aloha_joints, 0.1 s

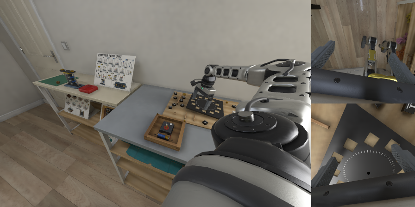R joints 60 104 -76 72 105 -75 88, 253 -675 53, 8 3 -100, 86 -51 5, 110. L joints 135 59 -100 104 120 -112 49, 360 280 317, 0 0 -100, 0 -100 0, 110. Torso joints 377. Base. Head -49 34. Camera 98 -66 428, 54 -62 -57, -75 -66 0
[2.359, 1.026, -1.748, 1.810, 2.101, -1.952, 0.853, 1.00, 1.052, 1.809, -1.335, 1.262, 1.838, -1.304, 1.537, 1.00, 0.377, 0.000, 0.000, 0.000, -0.851, 0.601]

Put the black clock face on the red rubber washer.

[2.359, 1.026, -1.748, 1.810, 2.101, -1.952, 0.853, 1.00, 1.050, 1.809, -1.337, 1.264, 1.837, -1.299, 1.539, 1.00, 0.377, 0.000, 0.000, 0.000, -0.851, 0.601]
